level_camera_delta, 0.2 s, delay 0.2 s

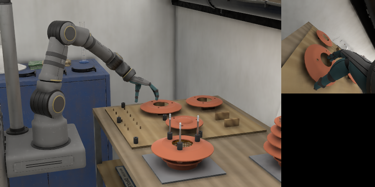R 18 563 1828, 16 99 -1, 98 -16 -13, 78, tips 12 -6 105, 20 84 105, 5 84 105. Base. Camera 628, 0 28 96, 100 1 0

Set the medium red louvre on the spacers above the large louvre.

R500519500500500500489t500505500i500494500m500494500 B500500500
